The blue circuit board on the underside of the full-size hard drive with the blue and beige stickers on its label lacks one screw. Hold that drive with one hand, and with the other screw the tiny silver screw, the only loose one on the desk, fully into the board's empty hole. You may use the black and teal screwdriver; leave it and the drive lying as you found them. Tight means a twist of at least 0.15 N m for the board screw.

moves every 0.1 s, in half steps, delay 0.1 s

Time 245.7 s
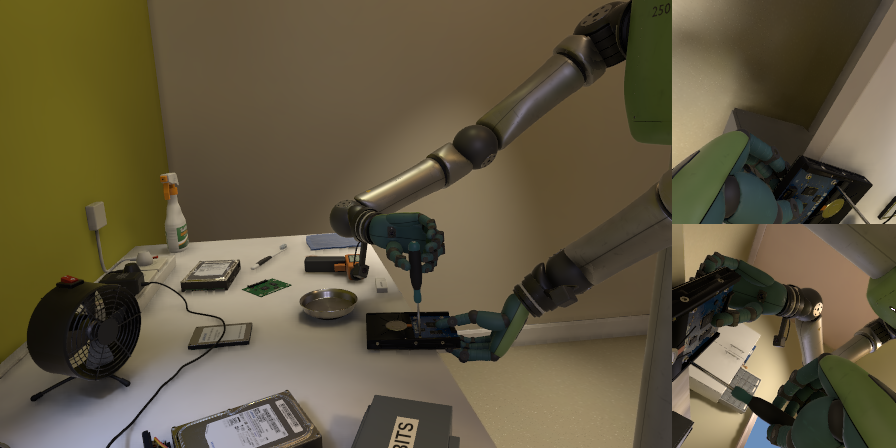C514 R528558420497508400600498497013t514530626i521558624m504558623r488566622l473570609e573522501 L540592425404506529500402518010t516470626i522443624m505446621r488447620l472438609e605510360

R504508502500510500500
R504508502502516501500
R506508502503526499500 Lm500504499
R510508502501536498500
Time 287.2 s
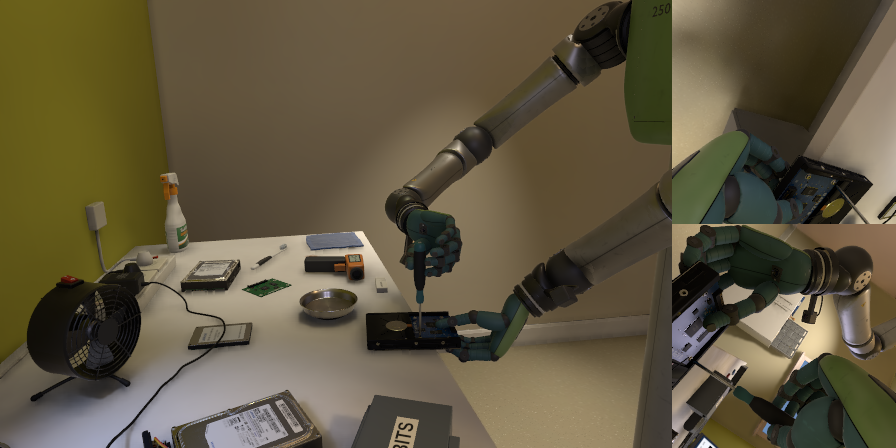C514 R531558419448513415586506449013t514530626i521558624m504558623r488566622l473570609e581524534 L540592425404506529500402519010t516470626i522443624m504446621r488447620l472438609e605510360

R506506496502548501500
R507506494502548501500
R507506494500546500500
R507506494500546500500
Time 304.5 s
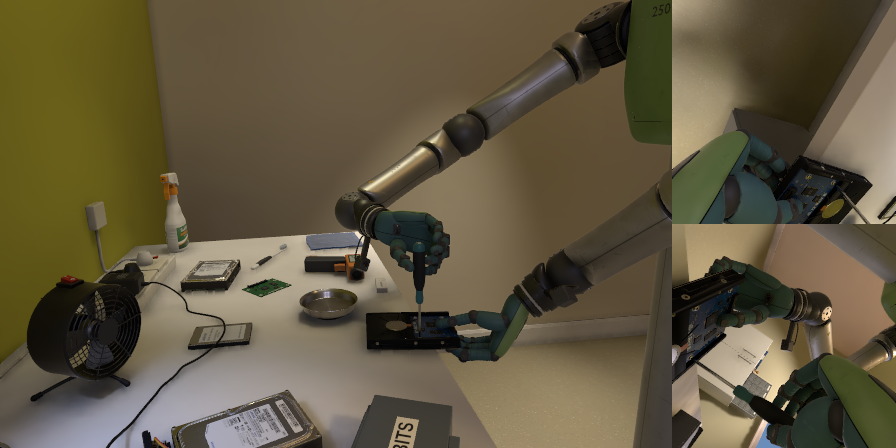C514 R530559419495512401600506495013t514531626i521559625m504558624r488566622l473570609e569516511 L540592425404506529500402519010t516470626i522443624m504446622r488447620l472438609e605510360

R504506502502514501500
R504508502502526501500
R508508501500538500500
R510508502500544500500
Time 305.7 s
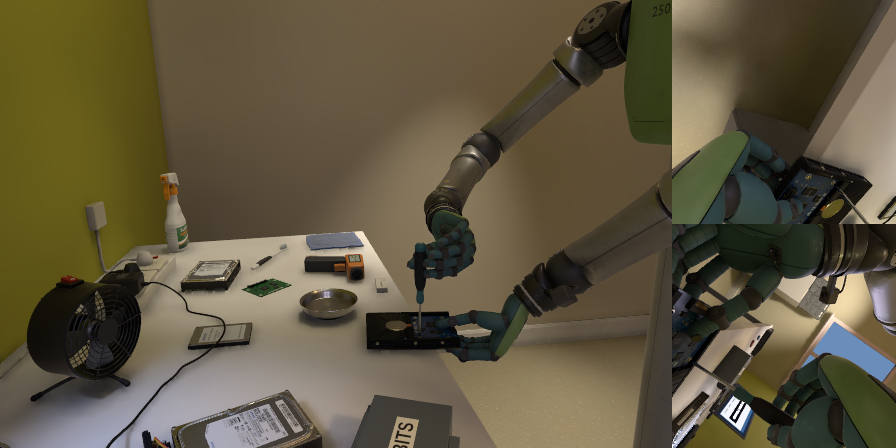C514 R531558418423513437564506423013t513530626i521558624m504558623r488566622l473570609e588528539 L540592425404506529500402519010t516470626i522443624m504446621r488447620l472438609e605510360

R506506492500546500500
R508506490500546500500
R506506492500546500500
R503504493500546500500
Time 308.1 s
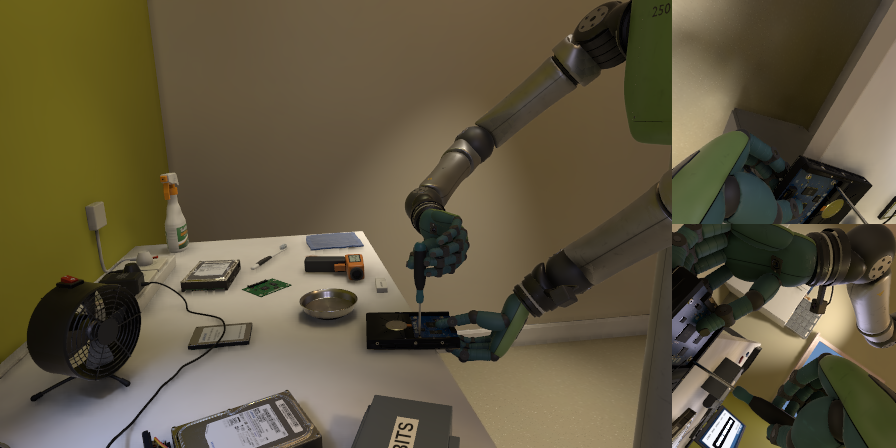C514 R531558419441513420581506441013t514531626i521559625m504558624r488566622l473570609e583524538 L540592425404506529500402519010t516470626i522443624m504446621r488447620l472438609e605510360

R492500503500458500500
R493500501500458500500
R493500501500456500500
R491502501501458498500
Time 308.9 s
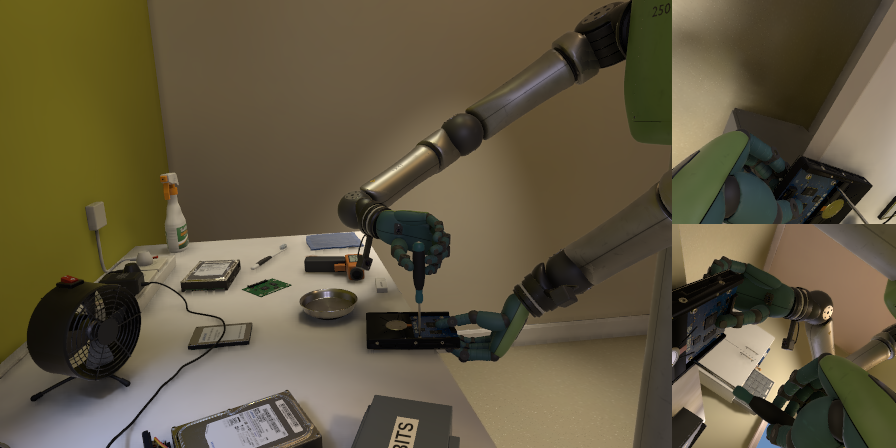C514 R530558419494513401600506495013t515531626i521559625m504558624r488566622l473570609e569516514 L540592425404506529500402519010t516470626i522443624m504446622r488447620l472438609e605510360

R501500498500498500500
R501500498 Lt500478493
hold
hold
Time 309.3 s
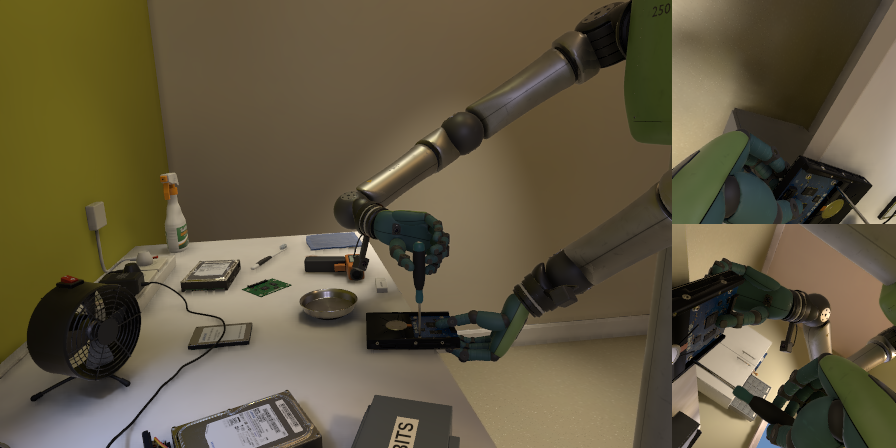C514 R530558419497513401600506497013t515531626i521559625m504558624r488566622l473570609e568515510 L540592425404506529500402518010t516470626i522443624m504446621r488447620l472438609e605510360

R500502500500504500500
R502506501500508500500
R502506501500512500500
R504506502500516500500
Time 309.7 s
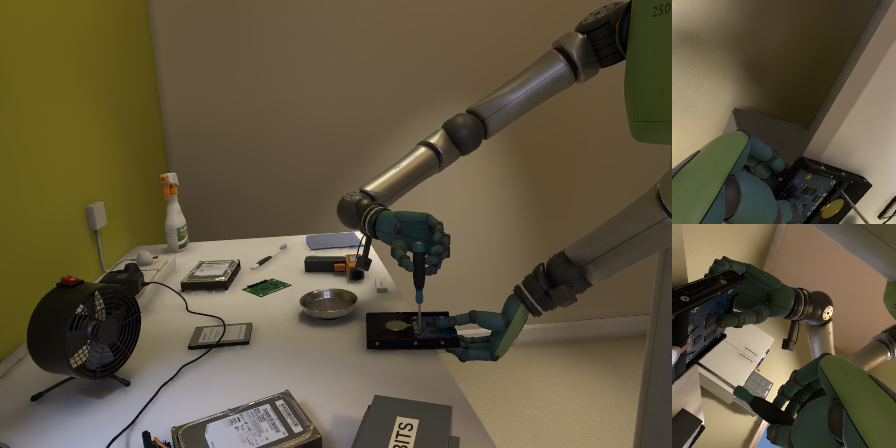C514 R530559419493513401600506494013t514531626i521559625m504558624r488566622l473570609e569516512 L540592425404506529500402519010t516470626i522443624m504446621r488447620l472438609e605510360

R506508502500526500500
R508508501500536500500
R508506501500542500500
R509506499500546500500
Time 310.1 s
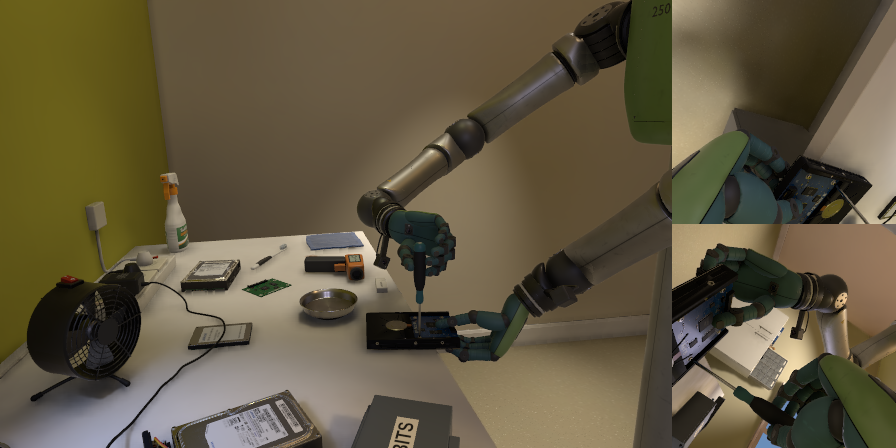C514 R530558419472512405596506472013t514530626i521559625m504558624r488566622l473570609e573519524 L540592425404506529500402519010t516470626i522443624m504446621r488447620l472438609e605510360

R507506499500546500500
R508506497500546500500
R507506494500546500500
R506506496500548500500
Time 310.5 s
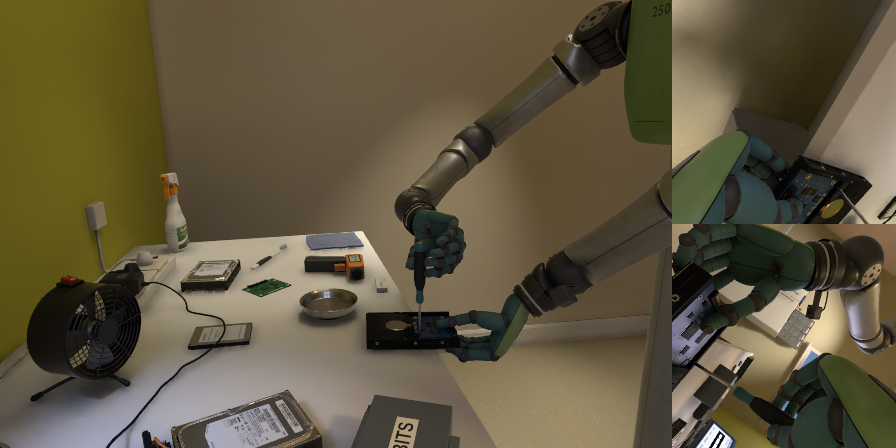C514 R531558418441513420581506442013t514530626i521558624m504558623r488566622l473570609e582524536 L540592425404506529500402519010t516470626i522443624m504446621r488447620l472438609e605510360

R506506496500548500500
R507506494502546501500
R506506492502546501500
R506506492500546500500
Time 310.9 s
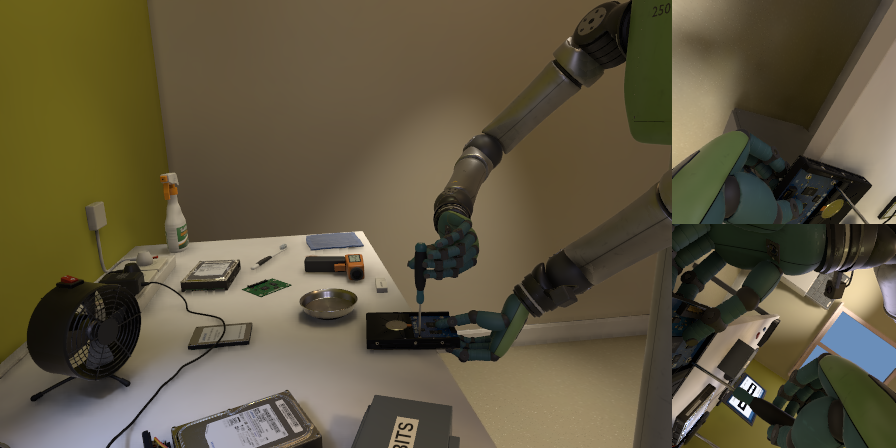C514 R531558418418513444557506418013t514530626i521558624m504558623r488566622l473570609e589529539 L540592425404506529500402519010t516470626i522443624m504446621r488447620l472438609e605510360

R506506492500548500500
R506506492500548500500
R503506493500546500500
R503504493500542500500
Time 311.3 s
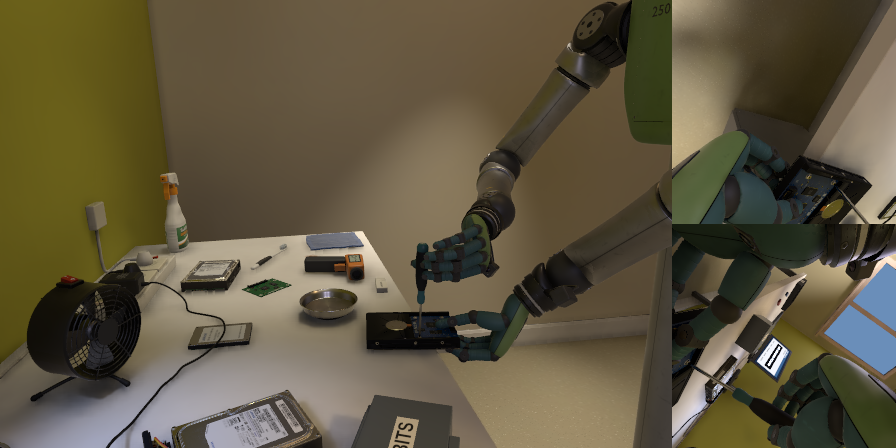C514 R531558417404513475526506403013t513530626i521558624m504558623r488566622l473570609e598539532 L540592425404506529500402519010t516470626i522443624m504446621r488447620l472438609e605510360

R502504494500532500500 Lt499478493
R502504496500522500500
hold
hold
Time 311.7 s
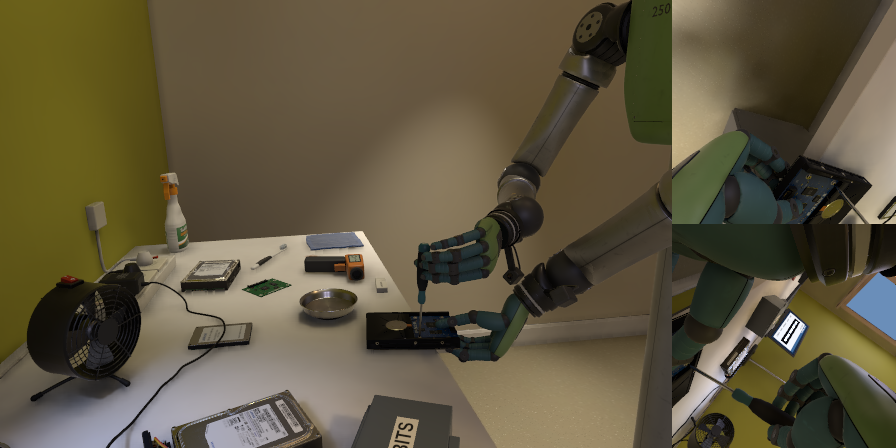C514 R531558417401513495506506400013t513530626i521558624m504558623r488566622l473570609e606546522 L540592425404506529500402519010t516470626i522443624m504446621r488447620l472438609e605510360

R498502504501490498500
R500500506501480498500
R498500506502480501500
R498500504500482500500
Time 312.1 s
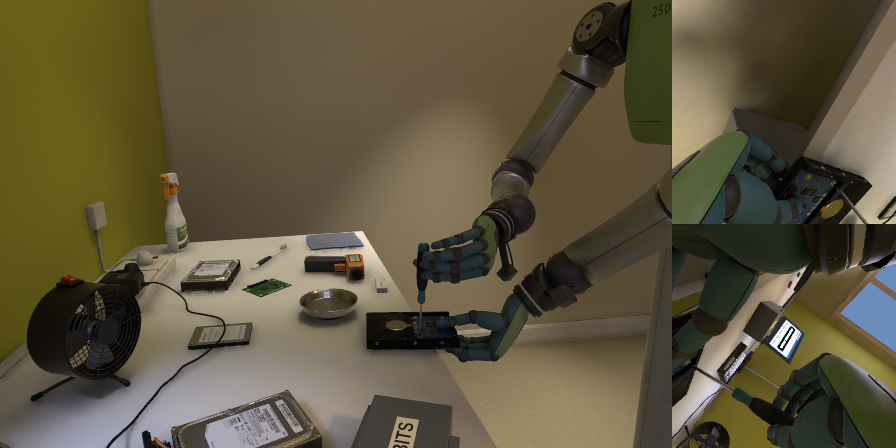C514 R531558418402513486515506401013t514530626i521558624m504558623r488566622l473570609e604544526 L540592425404506529500402519010t516470626i522443624m504446621r488447620l472438609e605510360

R498500506500474500500
R496500509500466500500
R494500508500460500500
R494500508500458500500
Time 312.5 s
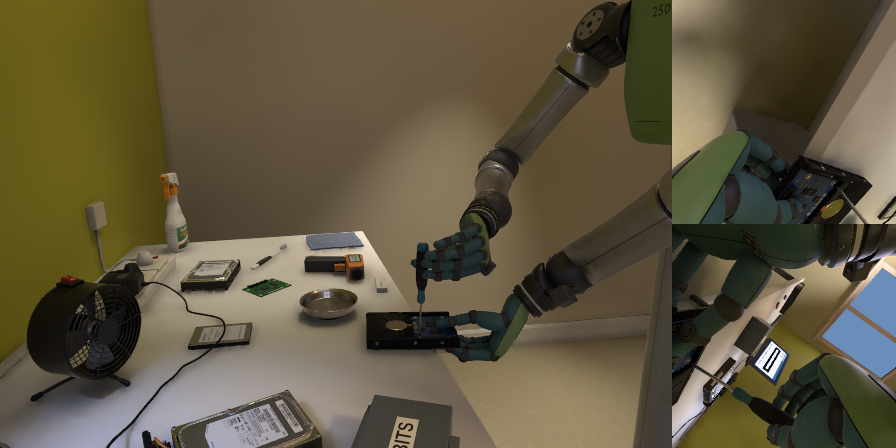C514 R531558418407513465536506407013t514530626i521558624m504558623r488566622l473570609e597538533 L540592425404506529500402519010t516470626i522443624m504446621r488447620l472438609e605510360

R492498510500458500500
R492498510501456498500
R492500508501456498500
R492500508500458500500
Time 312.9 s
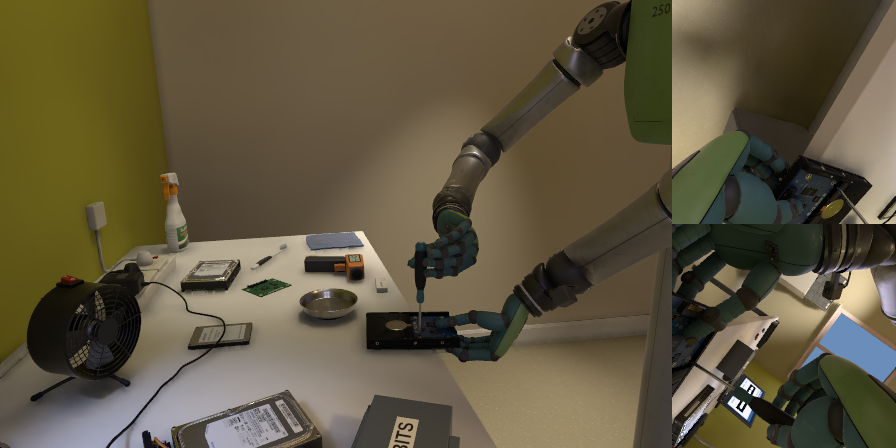C514 R531558418424513437564506424013t514531626i521559624m504558624r488566622l473570609e588528540 L540592425404506529500402519010t516470626i522443624m504446621r488447620l472438609e605510360

R493500506500458500500
R493500506500458500500
R494500504500458500500
R492500503501456498500
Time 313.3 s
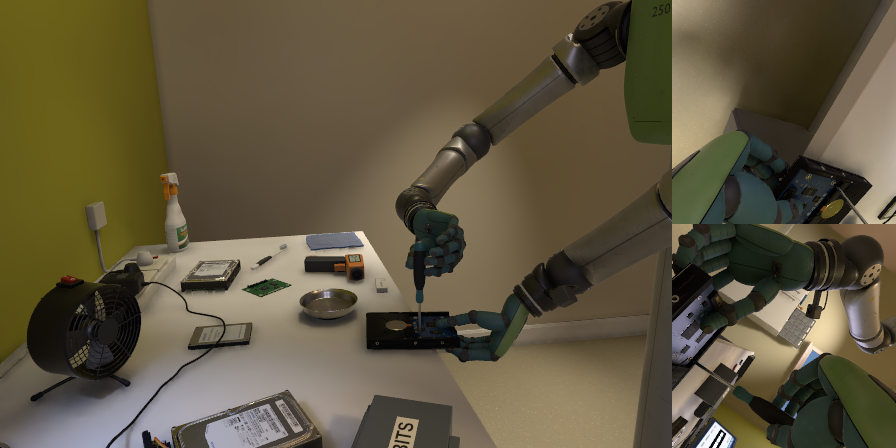C514 R531558419448512416585506448013t514531626i521559625m504558624r488566622l473570609e581523537 L540592425404506529500402519010t516470626i522443624m504446621r488447620l472438609e605510360

R492500503501456498500
R491500501500456500500
R492500499500460500500
R492500499502462501500
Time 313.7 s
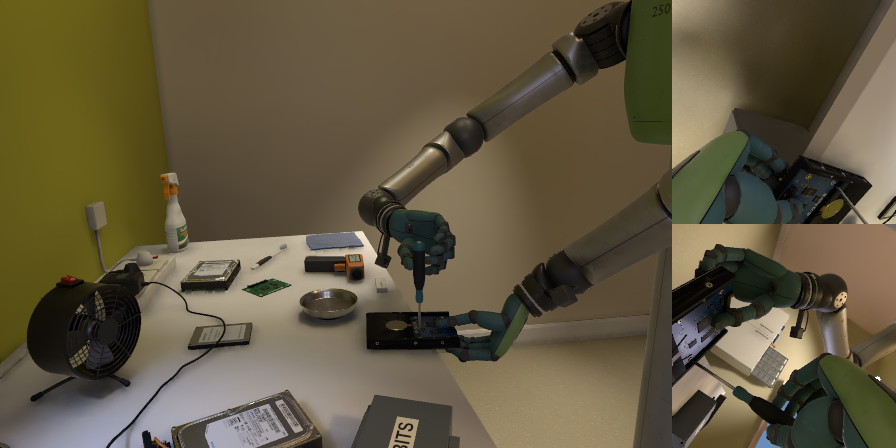C514 R530558419478512403597506478013t514531626i521559625m504558624r488566622l473570609e573518526 L540592425404506529500402519010t516470626i522443624m504446621r488447620l472438609e605510360

R494500498502470501500
R497500497500482500500
R499500497500492500500
Lm501505497
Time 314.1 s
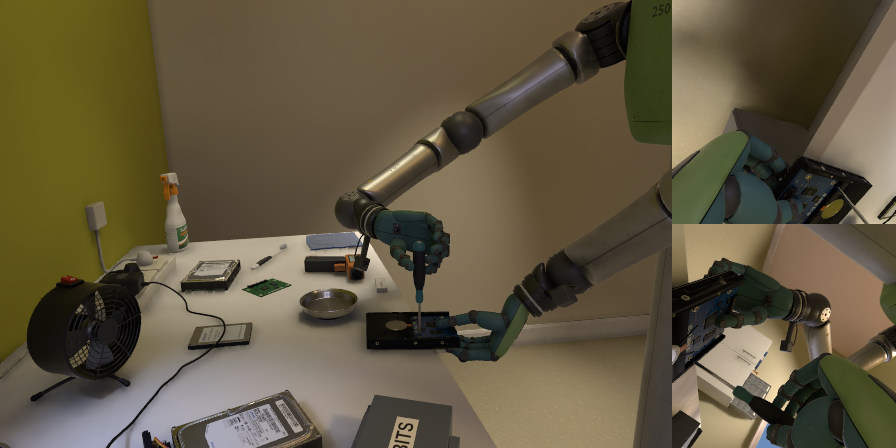C514 R530558419496513401600506497013t514531626i521559625m504558624r488566622l473570609e568515511 L540592425404506529500402518010t516470626i522443624m504446621r488447620l472438609e605510360

hold
hold
R500504500500504500500
R502506501500508500500
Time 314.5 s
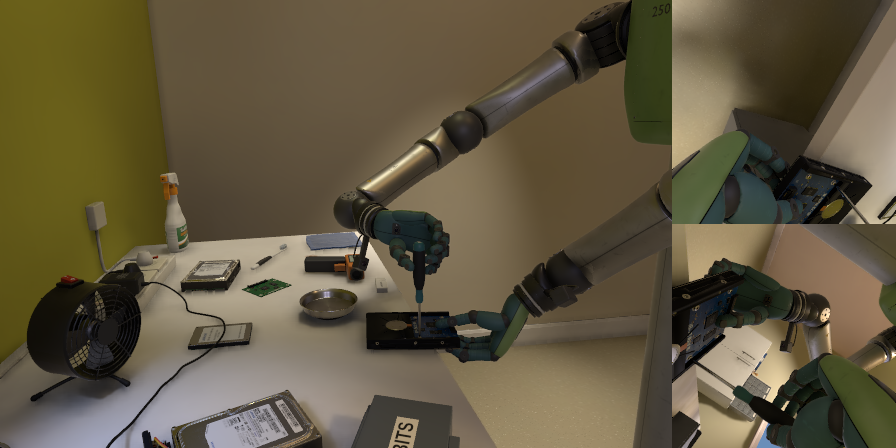C514 R530558419496513401600506497013t515531626i521559625m504558624r488566622l473570609e568514510 L540592425404506529500402518010t516470626i522443624m505446621r488447620l472438609e605510360

R504506502500512500500
R504506502500516500500
R506506502500526500500
R508506501500536500500
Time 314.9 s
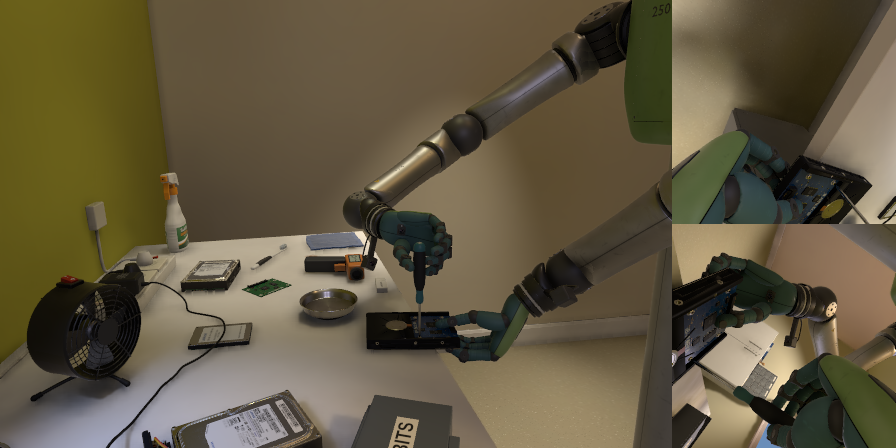C514 R530559419486513402599506487013t514530626i521559625m504558624r488566622l473570609e570516517 L540592425404506529500402518010t516470626i522443624m505446621r488447620l472438609e605510360

R511506500500544500500
R509506499500546500500
R507506499500546500500
R508506497500546500500
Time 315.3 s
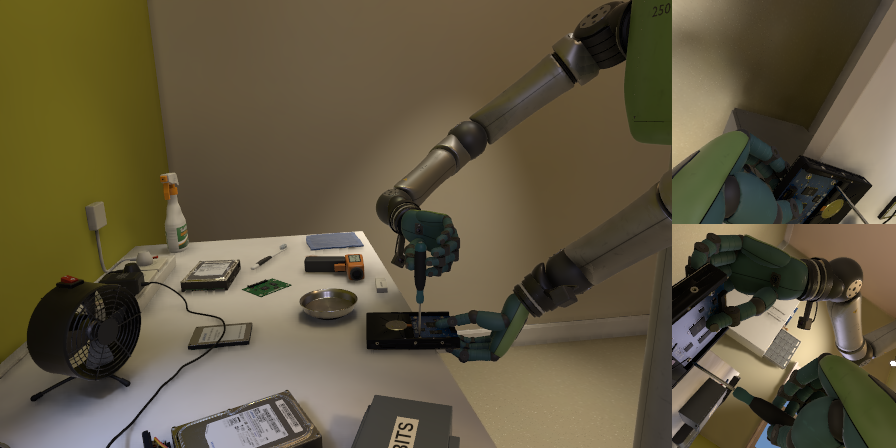C514 R531558419456513411590506456013t514530626i521558624m504558623r488566622l473570609e577521532 L540592425404506529500402518010t516470626i522443624m505446621r488447620l472438609e605510360

R509506495500548500500
R507506494500548500500
R505504493502546501500
R505504493502546501500 Lt500478493
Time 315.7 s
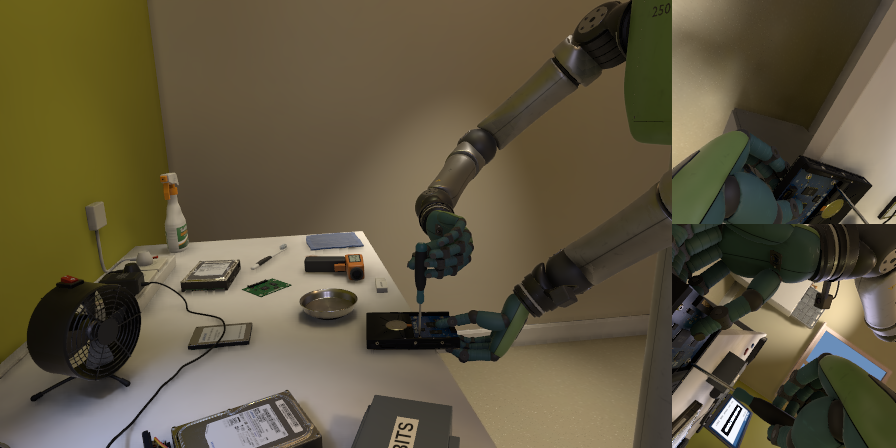C514 R531558418428513431570506429013t513530626i521558624m504558623r488566622l473570609e585526539 L540592425404506529500402518010t516470626i522443624m505446621r488447620l472438609e605510360

R508506492500546500500
R508506492499546502500
R506506492500548500500
R504504491500548500500
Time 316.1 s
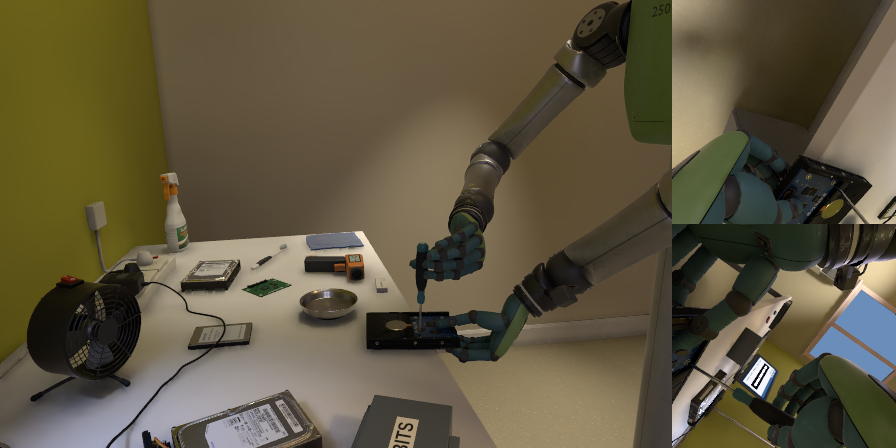C514 R531558418410512459542506409013t513530626i521558624m504558623r488566622l473570609e593534537 L540592425404506529500402518010t516470626i522443624m505446621r488447620l472438609e605510360

R504504491500546500500
R503504493500542500500
R502504494500532500500
R502504496502522501500
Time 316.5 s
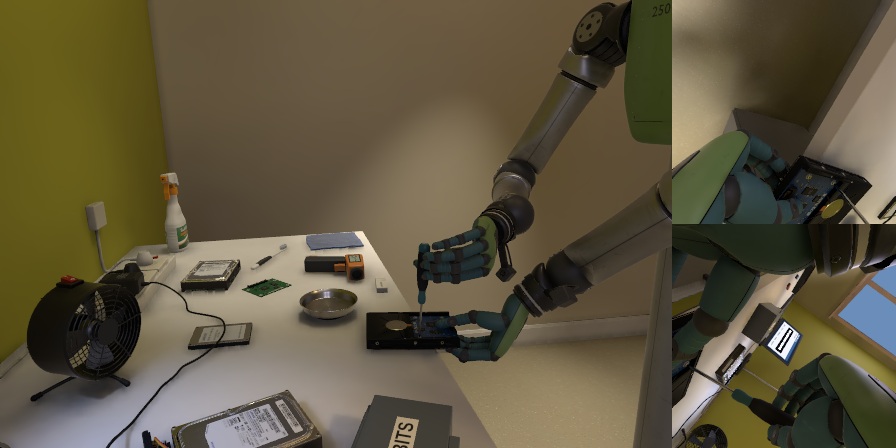C514 R532558417401513489512505401013t513530626i521558624m504558623r488566622l473570609e605545526 L540592425404506529500402518010t516470626i522443624m505446621r488447620l472438609e605510360

hold
R500504500500502500500 Li499508497
R498502504500490500500 Lm500506497
R500500506501480498500
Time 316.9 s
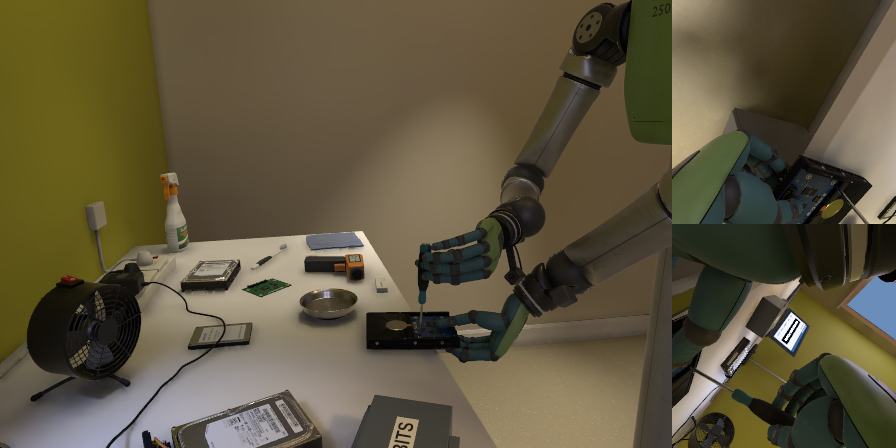C514 R532558417401513494507506400013t513530626i521558624m504558623r488566622l473570609e608547521 L540592425404506529500402518010t516470626i522443624m505446621r488447620l472438609e605510360

R497498507501480498500
R498498506500482500500
R498500506500476500500
R497500507500466500500
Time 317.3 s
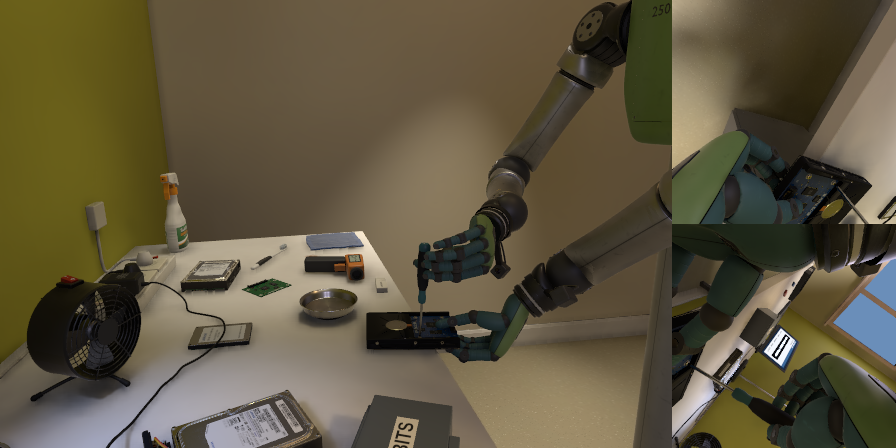C514 R532558417403513478523506403013t514530626i521558624m504558623r488566622l473570609e602543528 L540592425404506529500402519010t516470626i522443624m505446621r488447620l472438609e605510360

R494500508500460500500
R493500510500458500500
R492500510500458500500
R492500510500458500500
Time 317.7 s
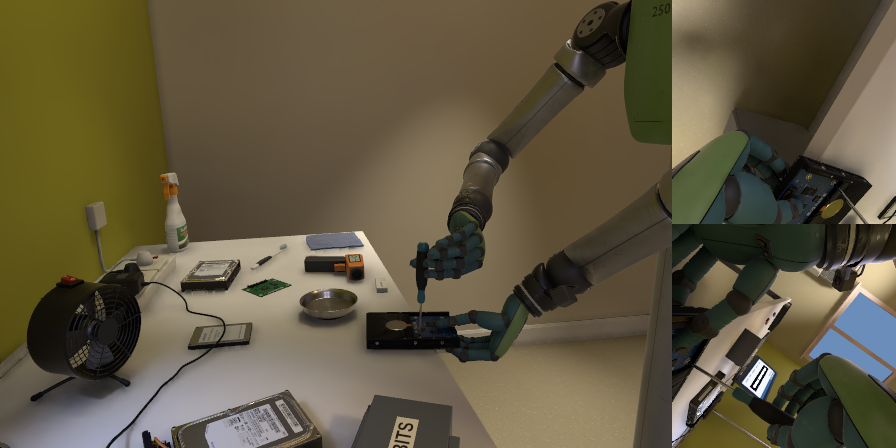C514 R532558418414513450551506414013t514530626i521558624m504558623r488566622l473570609e593533537 L540592425404506529500402519010t516470626i522443624m505446621r488447620l472438609e605510360

R492498510501458498500
R492500510501456498500
R492500508500456500500
R493500506500458500500 Li500508497
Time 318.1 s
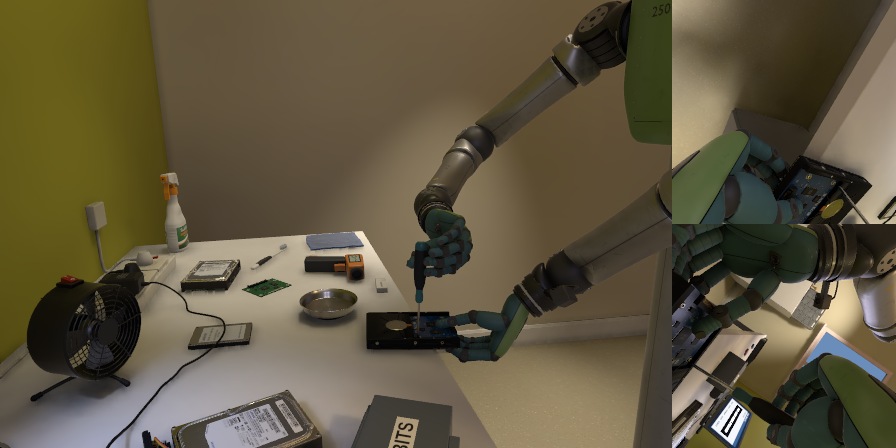C514 R531558419435513425576506435013t514530626i521558624m504558623r488566622l473570609e584524540 L540592425404506529500402519010t516470626i522443624m505446621r488447620l472438609e605510360

R494500504500458500500
R492500503500456500500
R492500503501456498500
R493500501501458498500
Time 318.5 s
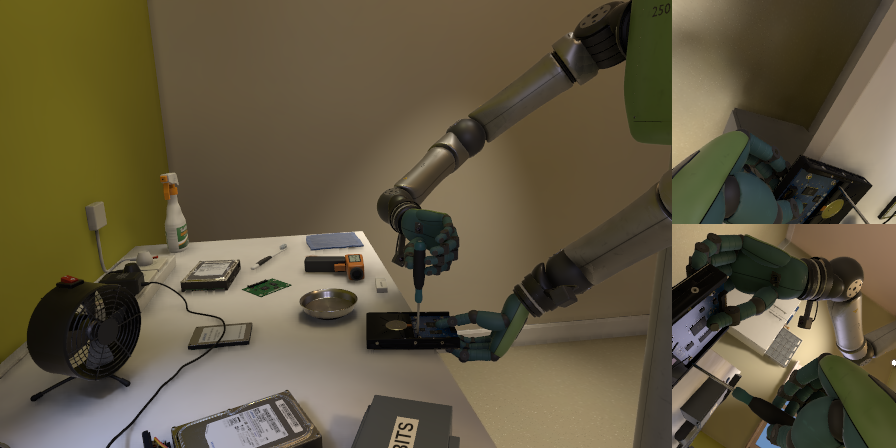C514 R531558420462512408593506463013t514530626i521558624m504558623r488566622l473570609e576519533 L540592425404506529500402518010t516470626i523443624m505446621r488447620l472438609e605510360

R492500499500458500500
R492500499500460500500
R494500498502472501500
R496500498502482501500
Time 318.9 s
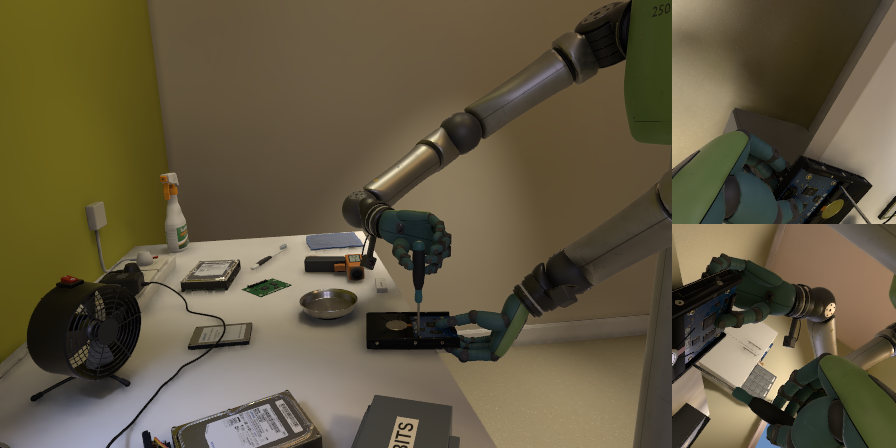C514 R530558420491512401599506492013t514530626i521558624m504558623r488566622l473570609e569515517 L540592425404506529500402518010t516470626i523443624m505446621r488447620l472438609e605510360

hold
hold
hold
hold
R500498500 Lt500478493
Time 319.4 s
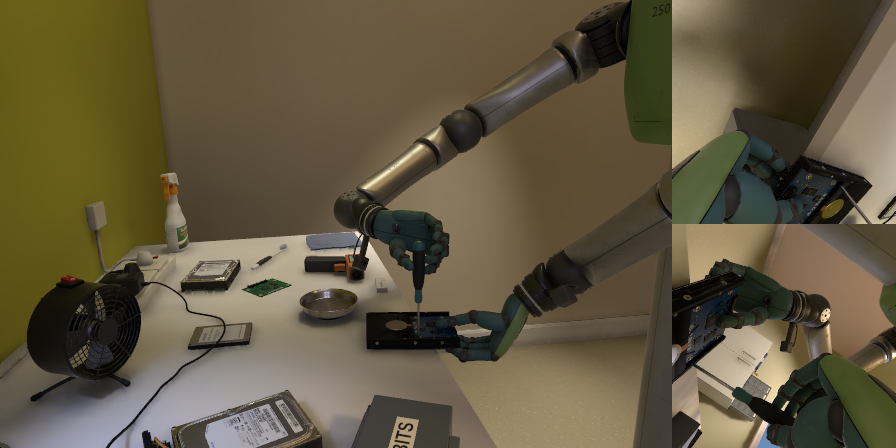C514 R530558419497513401600507497013t514530626i521558624m504558623r488566622l473570609e567514511 L540592425404506529500402518010t516470626i523443624m505446621r488447620l472438609e605510360

R500496500
R502498501
R505502504
hold
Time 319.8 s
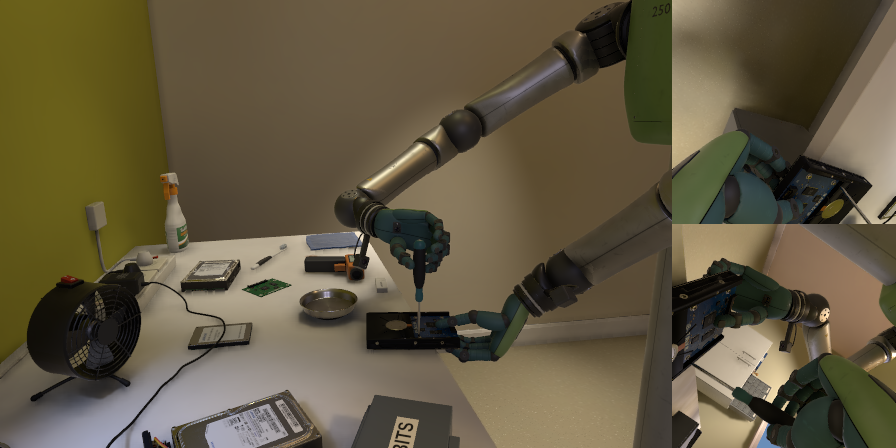C514 R530558420497513401600507497013t514530626i521558624m504558623r488566622l473570609e567514512 L540592425404506529500402518010t516470626i523443624m505446621r488447620l472438609e605510360

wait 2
Lm500505497
hold
R500500500
hold
R500502500
hold
R502502501500504500500
R502502501500510500500
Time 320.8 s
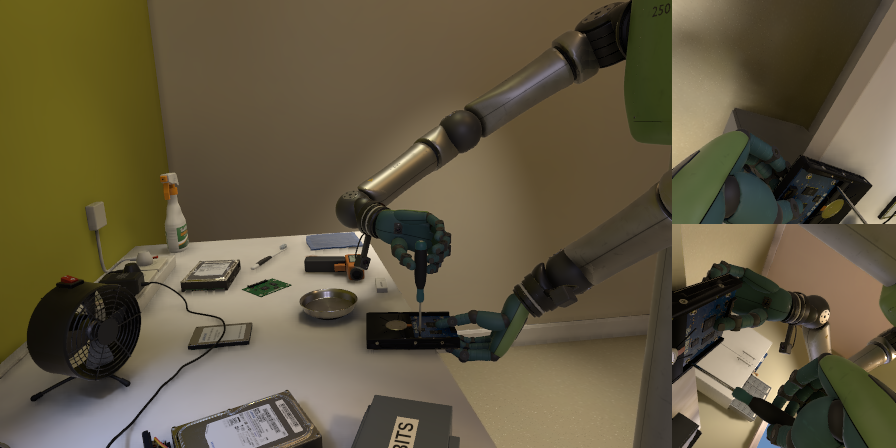C514 R531558420496513401600507497013t514530626i521558624m504558623r488566622l473570609e568514513 L540592425404506529500402518010t516470626i523443624m505446621r488447620l472438609e605510360

R504502502500514500500
R504502500500514500500 Lt501478493
Li498509497m500505498
hold
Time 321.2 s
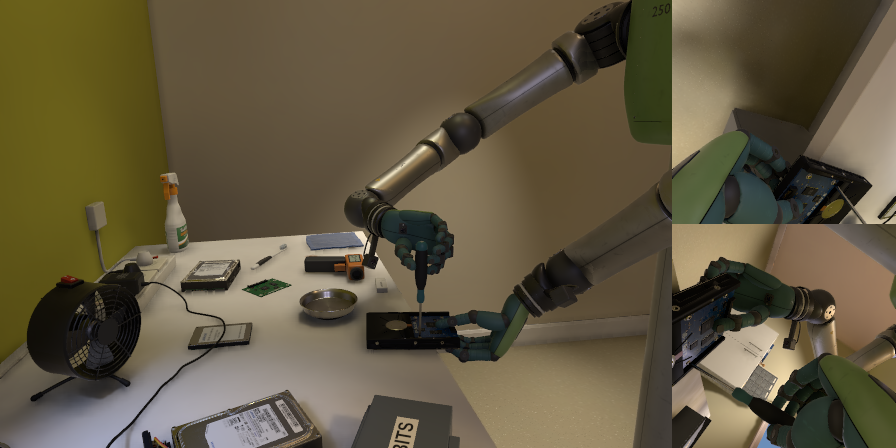C514 R531559420487513402599507488013t514530626i521558624m504558623r488566622l473570609e570516519 L540592425404506529500402518010t517470626i523443624m505446621r488447620l472438609e605510360

hold
R500504500501504498500 Li499509496
R502506501501508498500
R504508502500512500500
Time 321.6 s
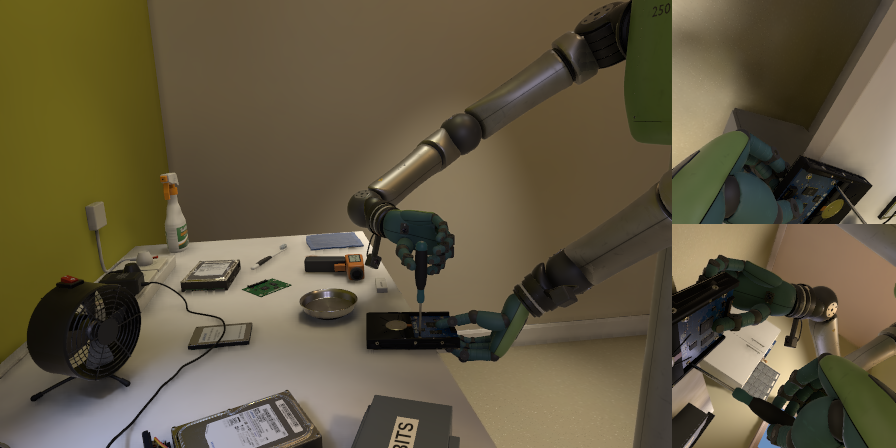C514 R531559420485513402599506486013t514530626i521558624m504558623r488566622l473570609e570516520 L540592425404506529500402519010t517470626i522443624m504446621r488447620l472438609e605510360

R504508500500516500500 Lt500478493
R504508500500524500500
R507508499500534500500
R509508499500540500500
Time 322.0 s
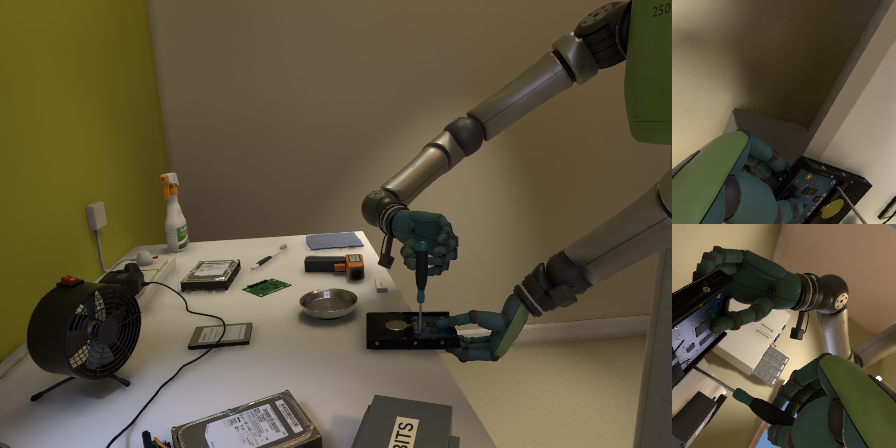C514 R531559420470512405595506471013t513530626i521558624m504558623r488566622l473570609e573518527 L540592425404506529500402519010t516470626i522443624m504446621r488447620l472438609e605510360

R508506497500542500500
R506506496500542500500
R507506494500544500500
R507506494502544501500
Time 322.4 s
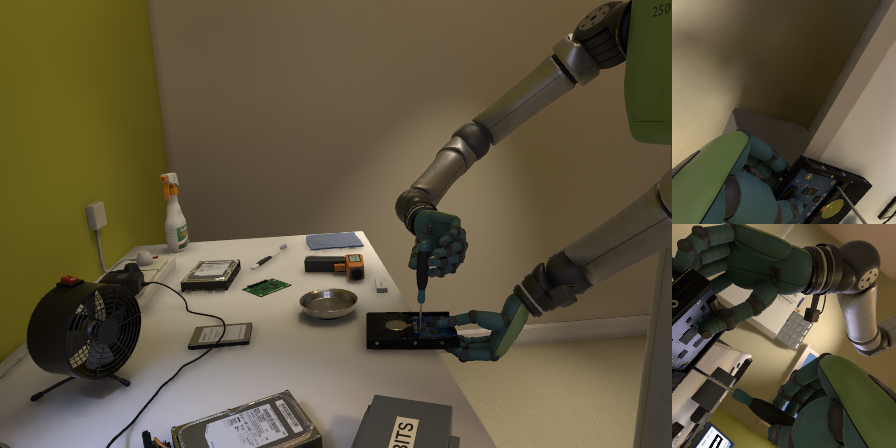C514 R532558419443512419582506443013t513530626i521558624m504558623r488566622l473570609e581522537 L540592425404506529500402519010t516470626i522443624m504446621r488447620l472438609e605510360

R506506492502544501500
R506506492500544500500
R506506492500544500500
R506506492500544500500
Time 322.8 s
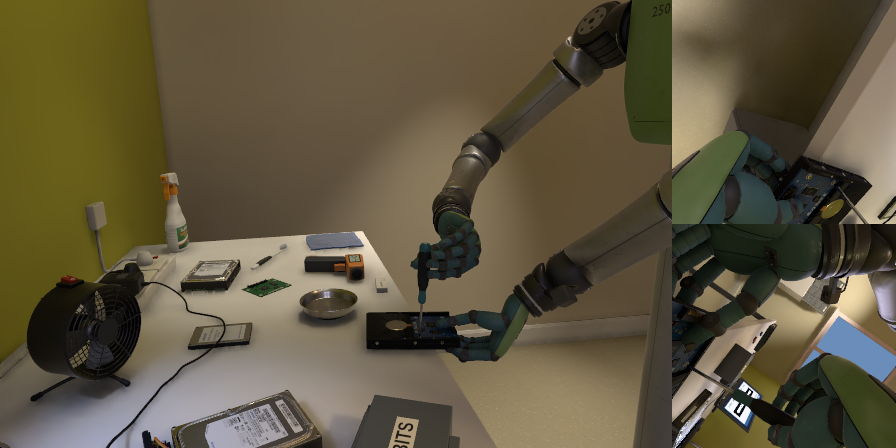C514 R532558418420513441560506420013t513530626i521558624m504558623r488566622l473570609e588528540 L540592425404506529500402519010t517470626i522443624m504446621r488447620l472438609e605510360

R506506492500544500500
R504506491500542500500
R502506490500542500500
R502506490500542500500
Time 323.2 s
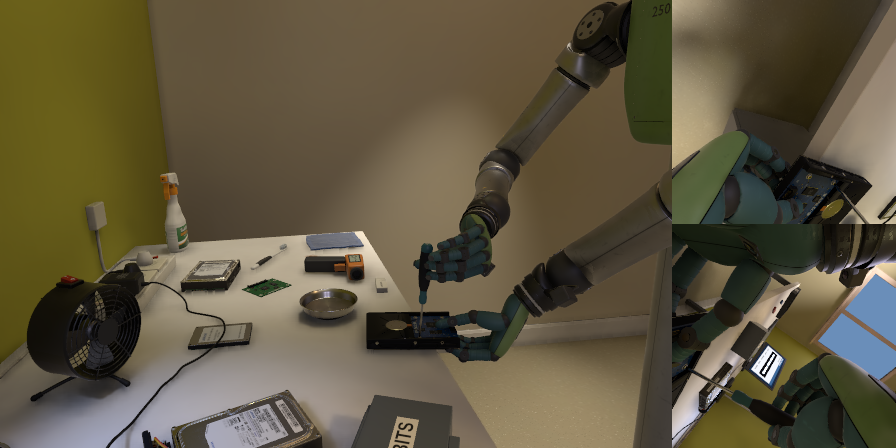C514 R532558417406513469532506405013t512530626i521558624m504558623r488566622l473570609e598539534 L540592425404506529500402519010t516470626i522443624m504446621r488447620l472438609e605510360

R501506492502540501500
R500506494503532499500
R502504496501520498500
R500504500500510500500
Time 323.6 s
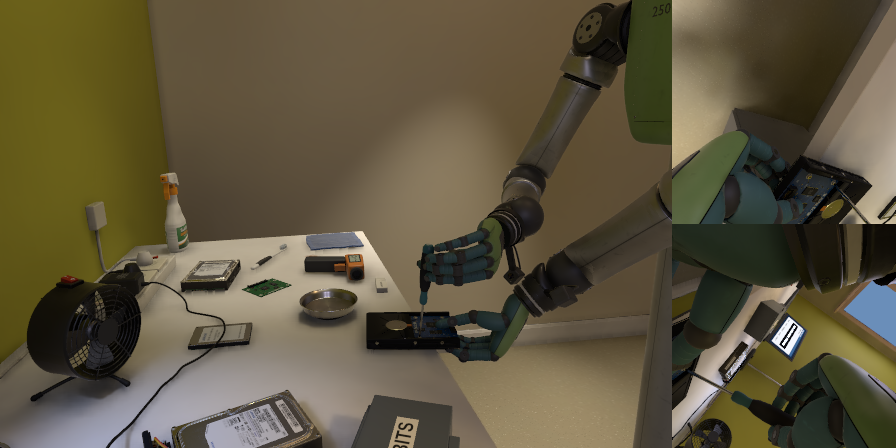C514 R532559416401513493508506400013t512530626i521558624m504558623r488566622l473570609e609548521 L540592425404506529500402519010t516470626i522443624m504446621r488447620l472438609e605510360

hold
hold
R498502504500490500500
R499500508500480500500
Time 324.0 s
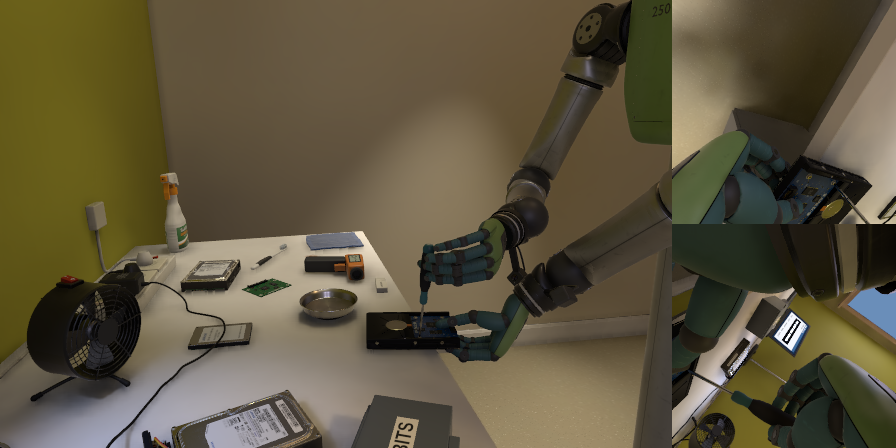C514 R533559416401513494506506400013t512530626i521558624m504558623r488566622l473570609e611549519 L540592425404506529500402519010t516470626i522443624m504446621r488447620l472438609e605510360

R499498508501480498500
R498500504501482498500
R498500504500478500500
R497500507500470500500
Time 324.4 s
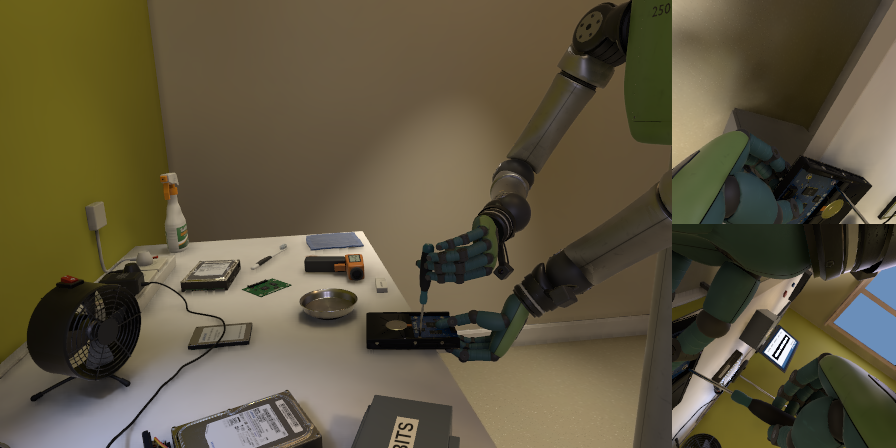C514 R533558417403513479522506403013t513530626i521558624m504558623r488566622l473570609e604544527 L540592425404506529500402519010t516470626i522443624m504446621r488447620l472438609e605510360

R495500511500464500500
R493500510500462500500
R493500510500462500500
R493500510500462500500
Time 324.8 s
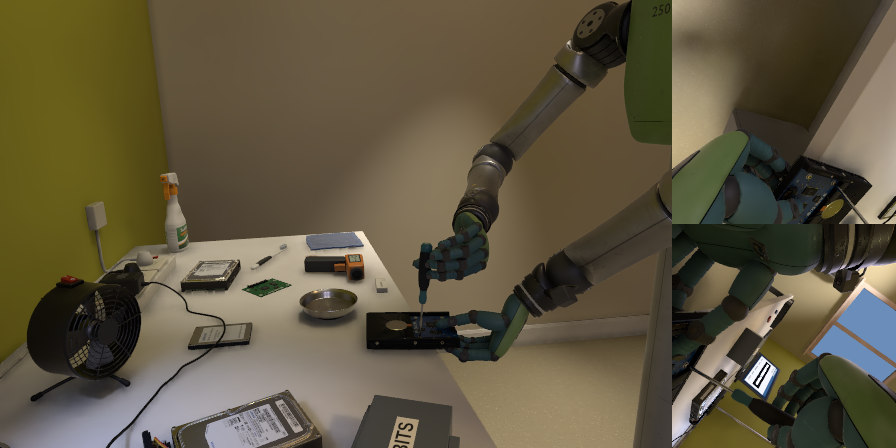C514 R533558418412513454547506412013t513530626i521558624m504558623r488566622l473570609e595535537 L540592425404506529500402519010t516470626i522443624m504446621r488447620l472438609e605510360

R493500510500462500500
R493498510501462498500
R494498508501462498500 Lt499478493
R492500508500462500500
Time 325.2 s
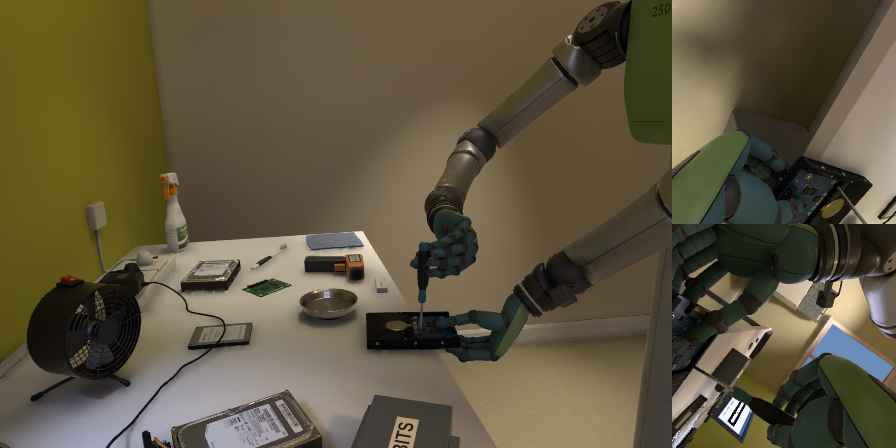C514 R532558419429513430571506430013t514531626i521559625m504558624r488566622l473570609e586525541 L540592425404506529500402519010t516470626i522443624m504446621r488447620l472438609e605510360

R492502508500462500500
R493500506500462500500 Lm500505497
R494500504501462498500
R494500504501460498500
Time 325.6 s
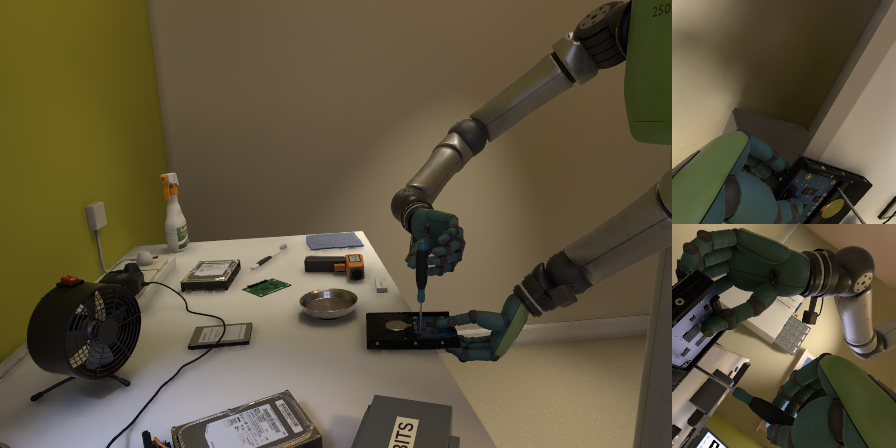C514 R532558420452513413588506453013t514531626i521559625m504558624r488566622l473570609e579520537 L540592425404506529500402519010t516470626i522443624m504446621r488447620l472438609e605510360

R492500503500460500500
R491500501500462500500
R492500499500464500500
R491500501500466500500
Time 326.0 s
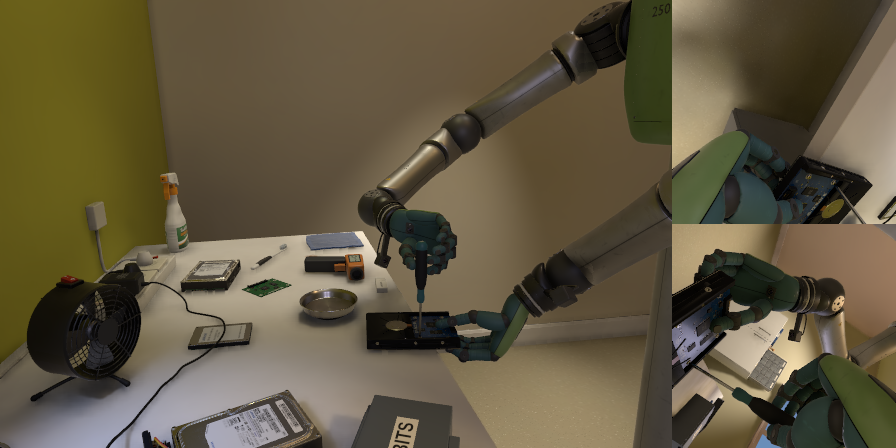C514 R531558420480513403598506480013t514531626i521559625m504558624r488566622l473570609e572516526 L540592425404506529500402519010t516470626i522443624m504446621r488447620l472438609e605510360

R494500500502474501500
R496500498502484501500
R498500499500492500500
hold
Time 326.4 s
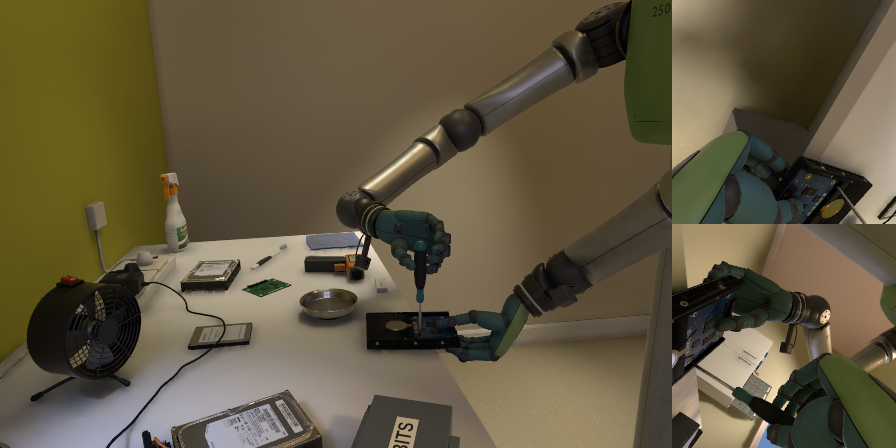C514 R530559420496513401600507497013t514531626i521559625m504558624r488566622l473570609e567513513 L540592425404506529500402519010t516470626i522444624m504446621r488447620l472438609e605510360

hold
R500500500
hold
R502504501500504500500
R502506501500508500500
